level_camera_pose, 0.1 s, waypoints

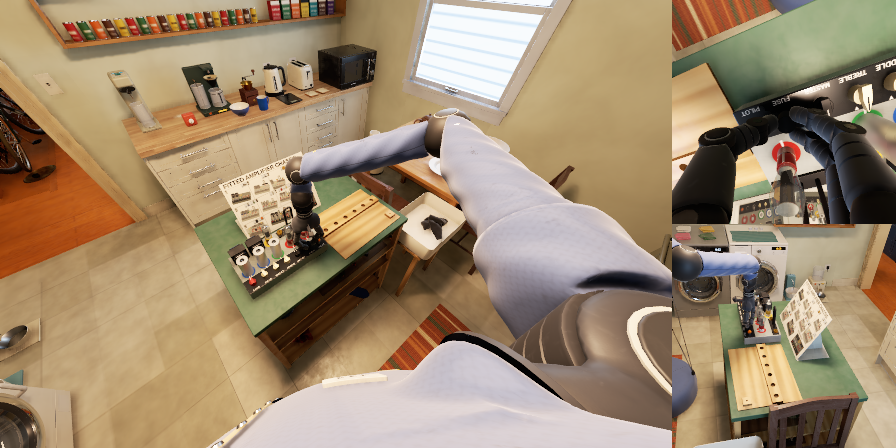R -110 782 570, 1 100 0, -96 0 -30, 13, tips 0 -18 176, 15 16 178, -15 18 178. Base. Head -17 49. Camera 1723, 1 76 65, 100 -1 0
R473696392501600500404500470013t500500500i500500500m500500500 B500500500 E500500

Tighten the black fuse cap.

R472695393501600500405500468015t500498500i500502500m500502500 E501500
